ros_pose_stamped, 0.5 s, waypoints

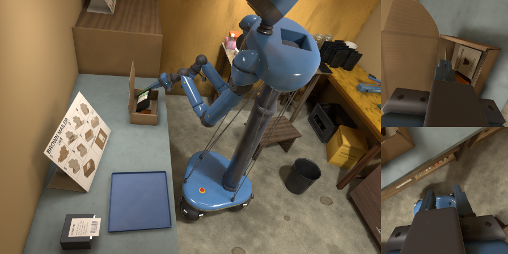R 396 -193 925, 38 1 -93, 0 -100 -1, 40. L 572 -52 952, 79 7 -61, -59 -16 -79, 1. Base. Camera 211 1308 1983, 4 -72 -69, -97 -20 16
right_pose: {position: {x: 0.3957, y: -0.1925, z: 0.9250}, orientation: {x: -0.982, y: 0.002, z: -0.191, w: 0.006}}
right_gripper: {position: 0.0402}
left_pose: {position: {x: 0.5723, y: -0.0518, z: 0.9518}, orientation: {x: -0.693, y: 0.570, z: -0.317, w: 0.308}}
left_gripper: {position: 0.0014}
base: {forward: 0.0000, left: 0.0000, turn_left: 0.000}

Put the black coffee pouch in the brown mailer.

right_pose: {position: {x: 0.3957, y: -0.1925, z: 0.9250}, orientation: {x: -0.982, y: 0.001, z: -0.191, w: 0.006}}
left_pose: {position: {x: 0.5836, y: -0.0486, z: 0.8874}, orientation: {x: -0.676, y: 0.560, z: -0.339, w: 0.340}}
left_gripper: {position: 0.0144}
